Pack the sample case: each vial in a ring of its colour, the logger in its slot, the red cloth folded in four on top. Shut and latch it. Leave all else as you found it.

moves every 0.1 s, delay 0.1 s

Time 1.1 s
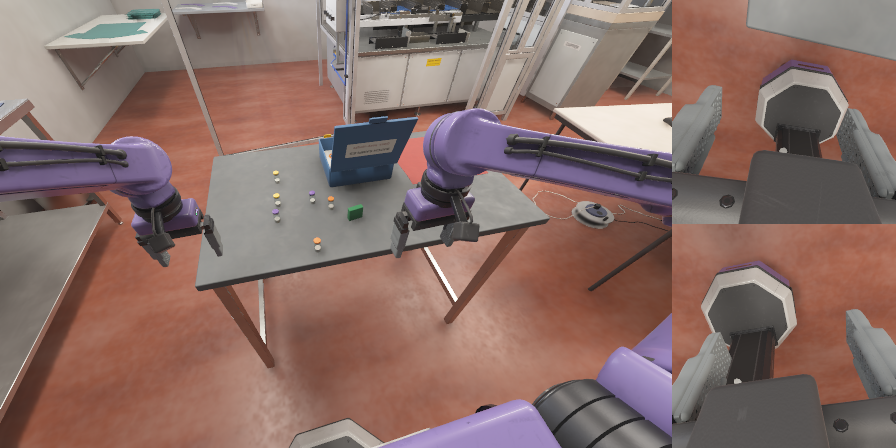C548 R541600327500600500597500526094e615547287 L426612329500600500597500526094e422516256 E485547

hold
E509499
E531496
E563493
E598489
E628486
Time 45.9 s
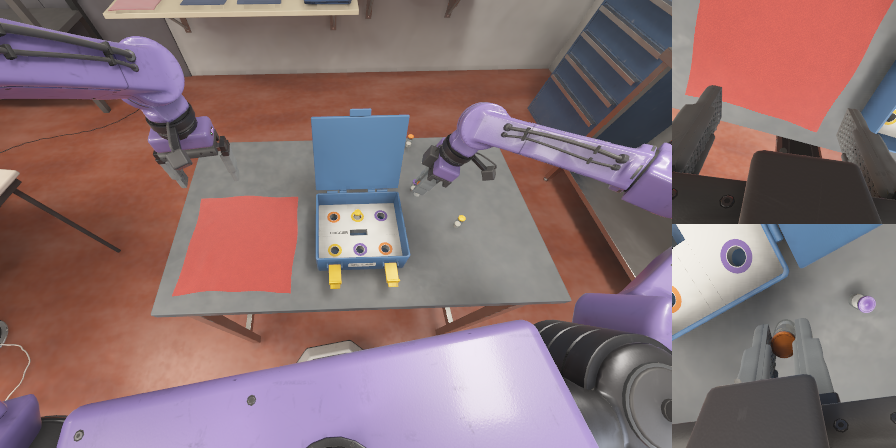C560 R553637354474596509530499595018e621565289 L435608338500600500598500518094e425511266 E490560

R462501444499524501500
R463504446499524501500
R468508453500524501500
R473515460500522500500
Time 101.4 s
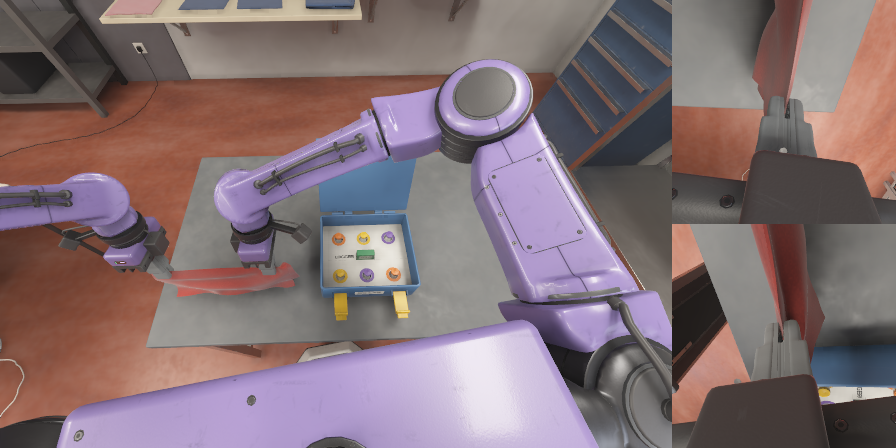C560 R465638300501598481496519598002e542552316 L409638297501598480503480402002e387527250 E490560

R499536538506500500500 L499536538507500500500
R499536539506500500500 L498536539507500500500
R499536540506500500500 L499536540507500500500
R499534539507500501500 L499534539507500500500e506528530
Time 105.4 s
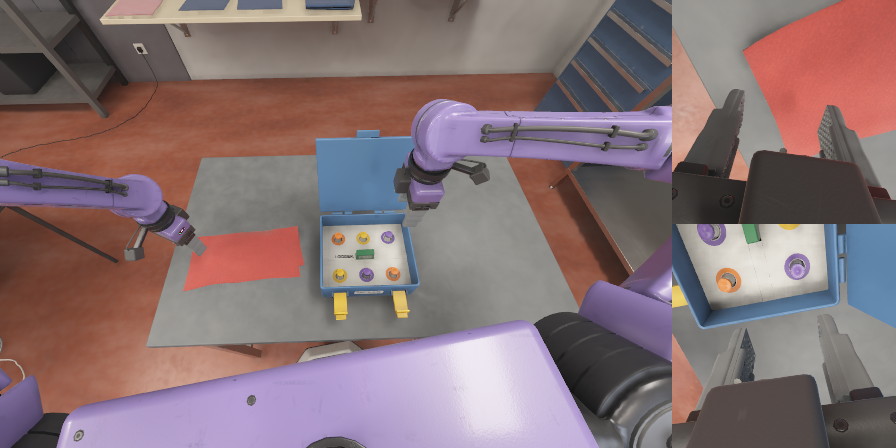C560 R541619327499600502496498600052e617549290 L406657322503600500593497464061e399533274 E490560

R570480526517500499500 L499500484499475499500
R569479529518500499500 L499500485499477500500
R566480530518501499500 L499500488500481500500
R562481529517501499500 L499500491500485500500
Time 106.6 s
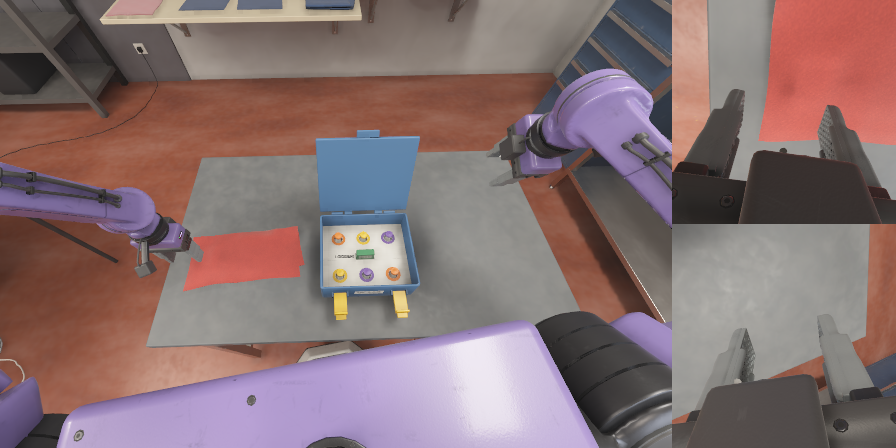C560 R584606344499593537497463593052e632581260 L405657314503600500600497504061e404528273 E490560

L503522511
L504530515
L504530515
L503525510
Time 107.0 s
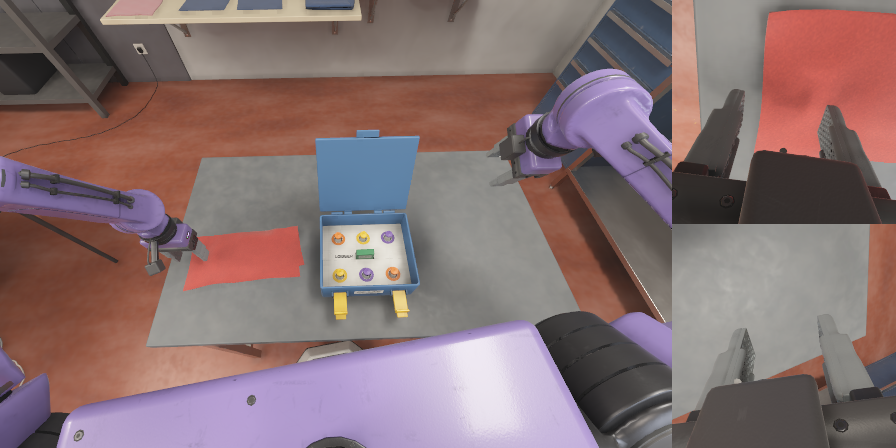C560 R584606344499593537497463593052e632581260 L406663318503600500600497503061e404533277 E490560

L502519505500500500491
L503512501
L504506501500500500492
L506504501
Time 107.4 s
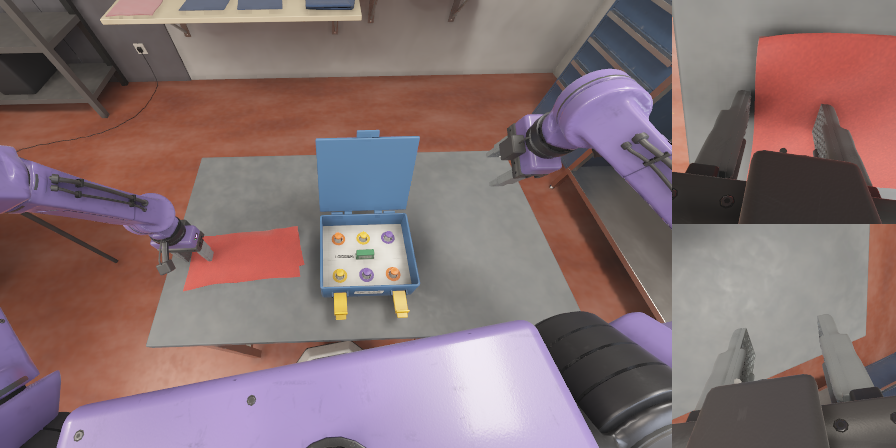C560 R584606344499593537497463593052e632581260 L407668320503600500600497503044e404539282 E490560

L506504501500500500490
L507504500
L507504500500500500492
L507504499
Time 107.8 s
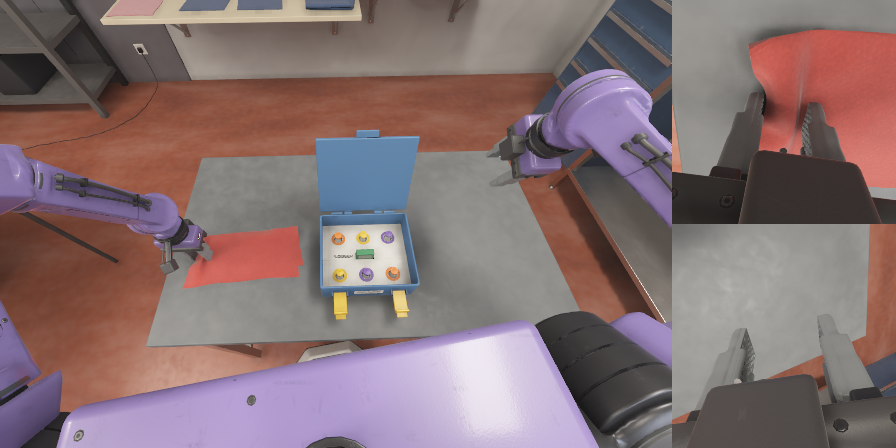C560 R584606344499593537497463593052e632581260 L409668320503600500600497503025e406539282 E490560

L507504499500500500492
L507504499
L507505499499499500492
L507505500
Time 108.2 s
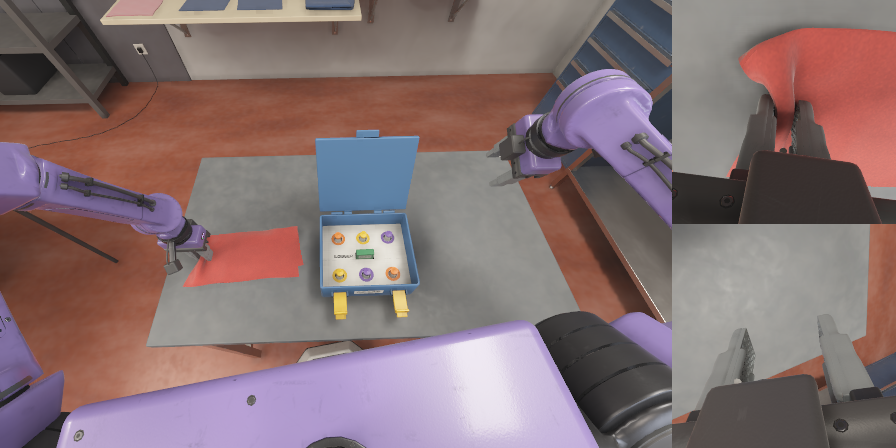C560 R584606344499593537497463593052e632581260 L411668320503600501600497503011e407538283 E490560

L507505500499500500495
L507505500500500500495
L507505499
L505503499
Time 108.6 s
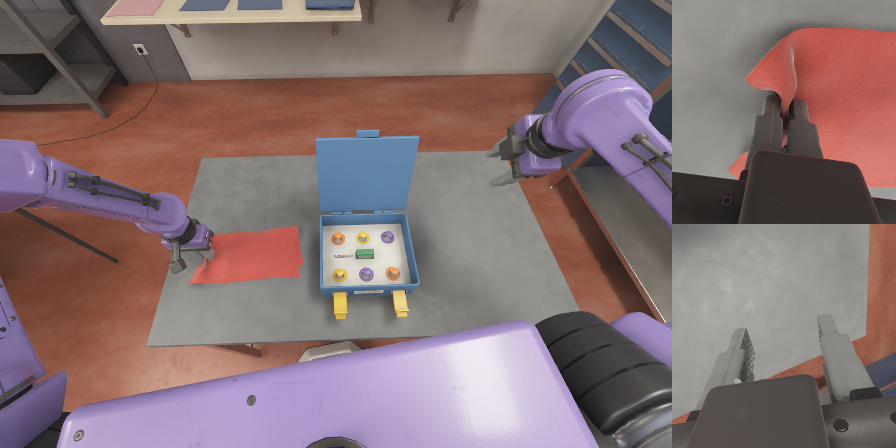C560 R584606344499593537497463593052e632581260 L413668321503600500600497504009e409538284 E490560

L503501499
L502496499
L501490499
L502484499500500502500
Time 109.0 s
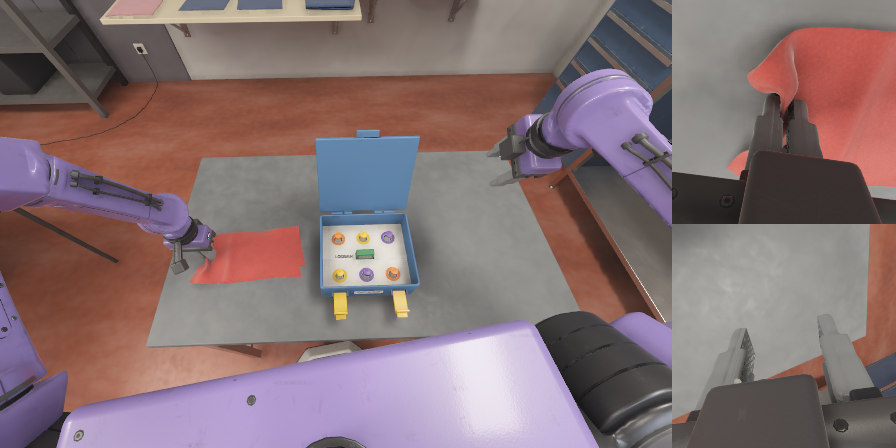C560 R584606344499593537497463593052e632581260 L414667320503600500600497504008e410537283 E490560

L502480499500500503500e508484494
L503484500
L502491500499500502500
L501497500
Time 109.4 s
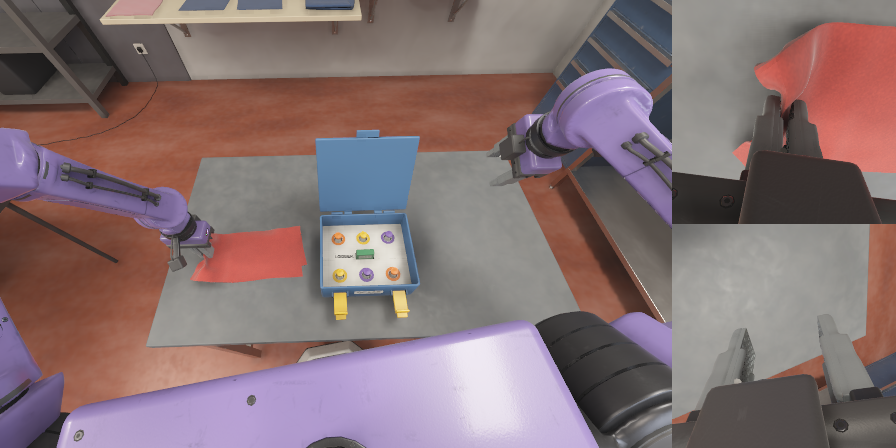C560 R584606344499593537497463593052e632581260 L415662320501600500600499504008e412533282 E490560

hold
L499500500500500500500
hold
hold
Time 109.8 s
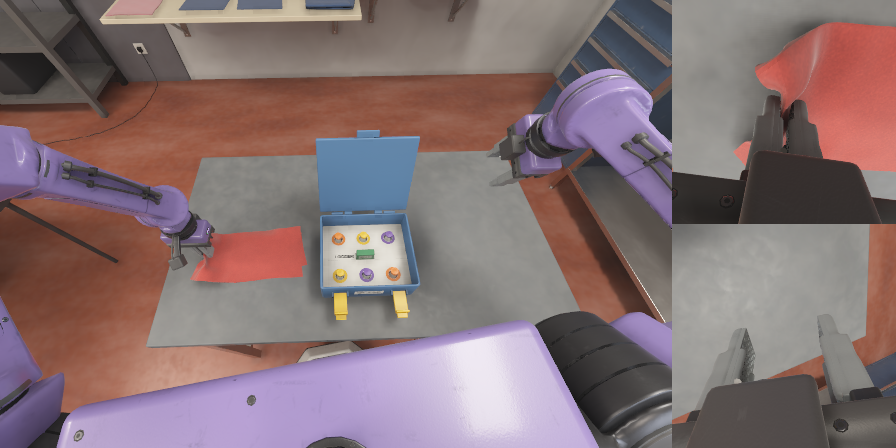C560 R584606344499593537497463593052e632581260 L415662320500600500600500504008e413532282 E490560

hold
Le493501498
L500500500e483504494
Le473508490
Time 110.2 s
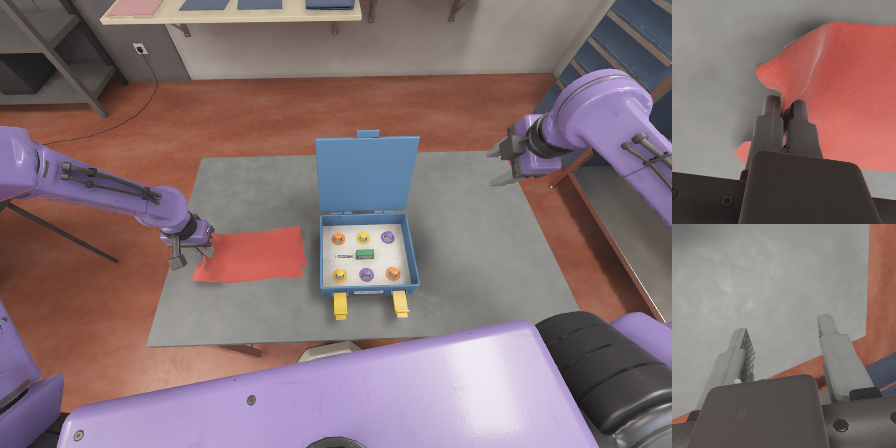C560 R584606344499593537497463593052e632581260 L415662320500600500600500504004e411533281 E490560

Le466511487
Le463515485
L500500500e460519483
Le459523481
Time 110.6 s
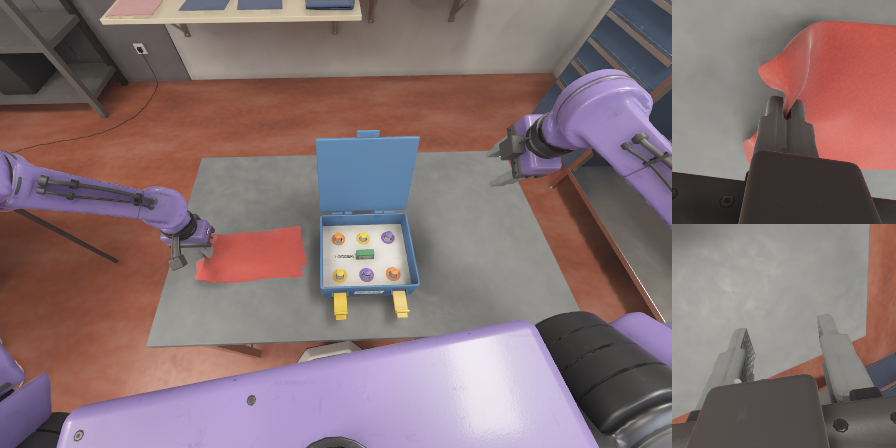C560 R584606344499593537497463593052e632581260 L415662320500600499600500504004e400537277 E490560

Le457529478
Le459532477
Le461536476
Le465539476
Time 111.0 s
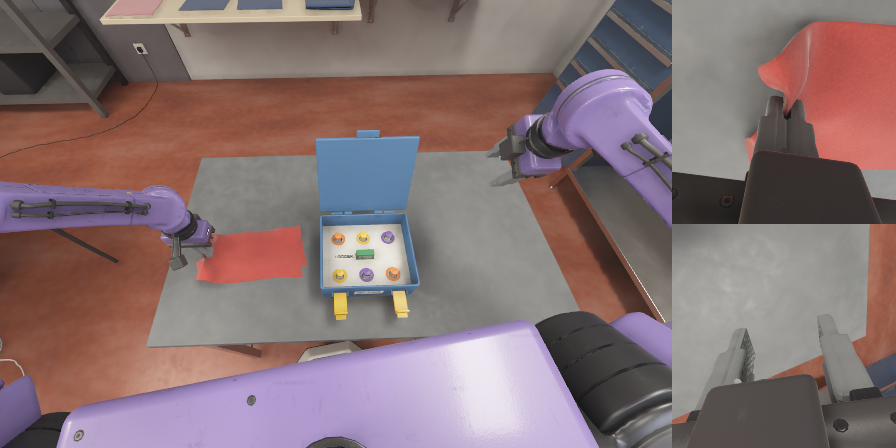C560 R584606344499593537497463593052e632581260 L415662320500600499600500504004e390543272 E490560

Le468541475
Le472542475
L503495500
L511486499e492512491
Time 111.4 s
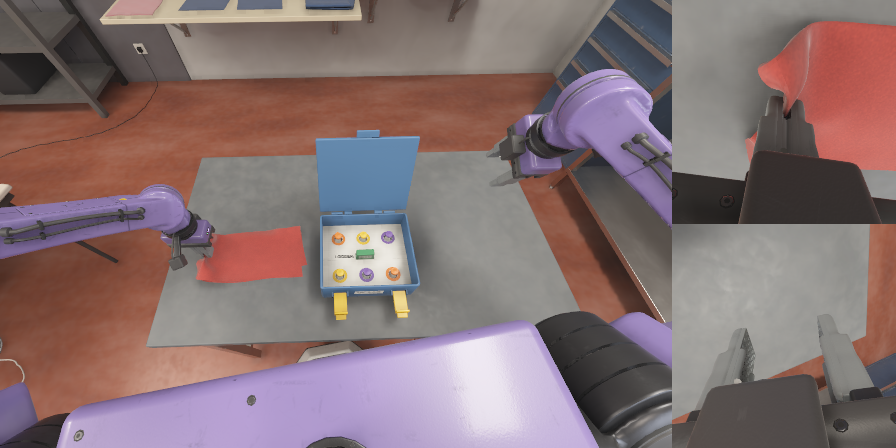C560 R584606344499593537497463593052e632581260 L415662320500600500600500504004e378559262 E490560

L523473497
L535461495
L544452493
L548448492
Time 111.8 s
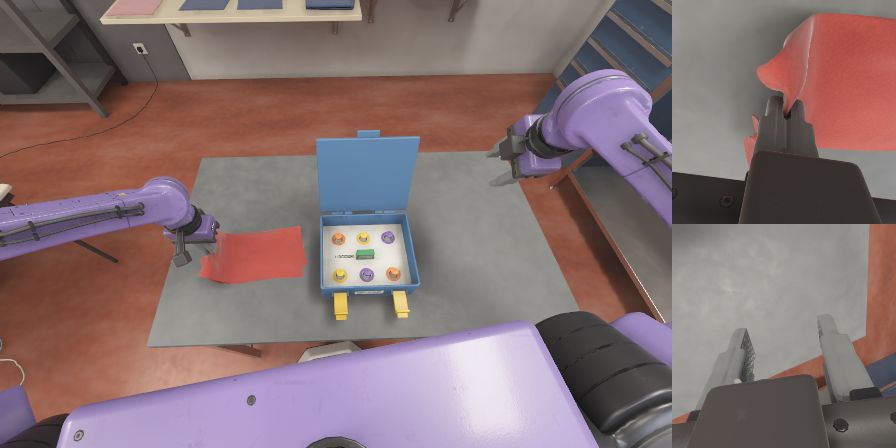C560 R584606344499593537497463593052e632581260 L424652319500600500600500504004e378555262 E490560

L550447492e516469509
L552448493e519470511
L555450493e523470514
L558453493e528469517
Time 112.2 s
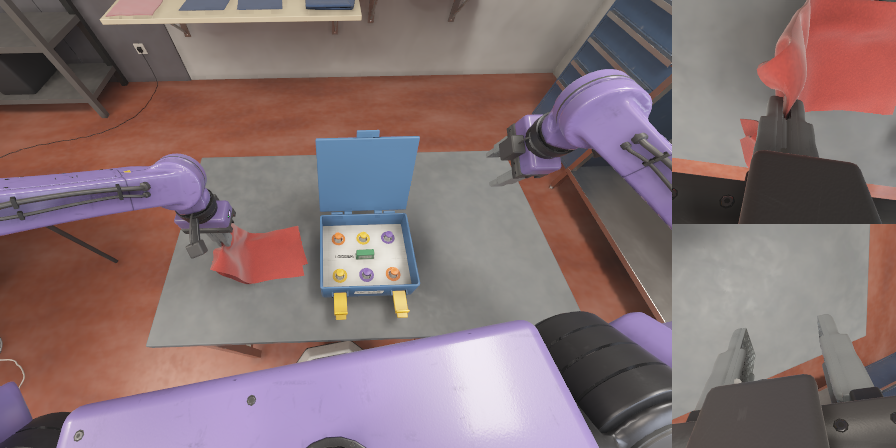C560 R584606344499593537497463593052e632581260 L438637317500600500600500504004e382547264 E490560

L560456494e533469519
L563459494e538470521
L565463495e542472521
L566465495e545475521
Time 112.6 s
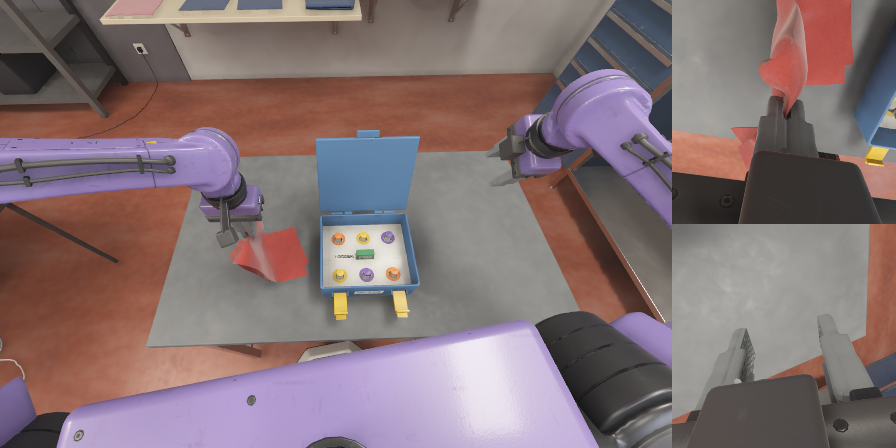C560 R584606344499593537497463593052e632581260 L460621315499600500600501504004e395535272 E490560

L568470496e548478520
L570475496e552482521
L572486497500500497500e553490522
L574498498500500494500e549500524
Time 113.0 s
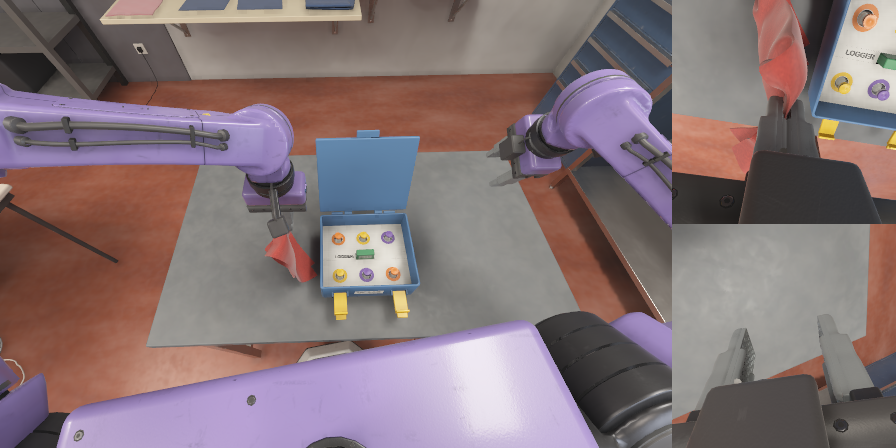C560 R584606344499593537497463593052e632581260 L479613314499600500600501504004e407530277 E490560

L574513500500500490500e545510525
L572525501501500488500e542520527
L569533502501500487500e540525526
L567535502501500487500e539529524
